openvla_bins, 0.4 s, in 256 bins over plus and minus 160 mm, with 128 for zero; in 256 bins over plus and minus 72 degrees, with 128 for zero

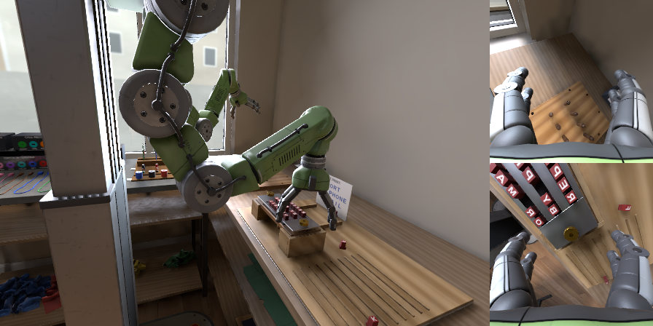R 165 151 623, -5 96 27, 98 10 -17, 125, tips 19 -71 147, 18 69 147, -18 69 147, -18 -70 148. L 3 -281 1252, 32 42 85, 95 -13 -30, 126, tips 18 74 147, 18 -74 147, -18 -74 147, -18 74 147. Base. Camera 425, 5 -96 -27

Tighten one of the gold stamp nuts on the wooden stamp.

128 126 127 128 128 128 231 128 138 128 128 121 128 128 121 128 128 135 128 128 128 128 128 128 128 255 128 128 128 128 128 128 128 128 128 128 128 128 128 128 128
